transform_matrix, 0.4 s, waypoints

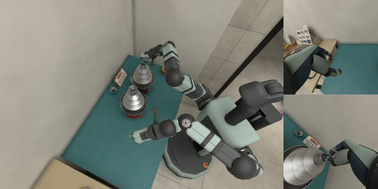R 313 -594 316, 1 -9 -100, 62 -78 8, 0, tips 14 31 104, 19 40 105, 5 47 106, -8 36 47. L 533 -100 411, 5 -37 -93, -99 -11 -1, 32, tips 13 -9 105, 13 -69 106, 6 -37 62, -8 -34 55. Base. Camera 599 99 1135, -19 -47 -86, -94 34 2
right matrix: 0.782 0.623 0.013 0.313 0.622 -0.778 -0.088 -0.594 -0.045 0.077 -0.996 0.316; gripper: 0.000; thumb: 0.014 0.031 0.104; index: 0.019 0.040 0.105; middle: 0.005 0.047 0.106; ring: -0.008 0.036 0.047
left matrix: 0.100 -0.994 0.049 0.533 -0.921 -0.111 -0.374 -0.100 0.377 -0.008 -0.926 0.411; gripper: 0.032; thumb: 0.013 -0.009 0.105; index: 0.013 -0.069 0.106; middle: 0.006 -0.037 0.062; ring: -0.008 -0.034 0.055
base: 0.000 0.000 0.000

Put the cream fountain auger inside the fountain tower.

right matrix: 0.782 0.623 0.014 0.313 0.622 -0.778 -0.088 -0.594 -0.044 0.077 -0.996 0.316; gripper: 0.006; thumb: 0.013 0.026 0.104; index: 0.020 0.047 0.106; middle: 0.005 0.053 0.106
left matrix: 0.100 -0.994 0.049 0.533 -0.921 -0.111 -0.373 -0.100 0.377 -0.008 -0.926 0.411; thumb: 0.012 -0.009 0.105; index: 0.012 -0.070 0.106
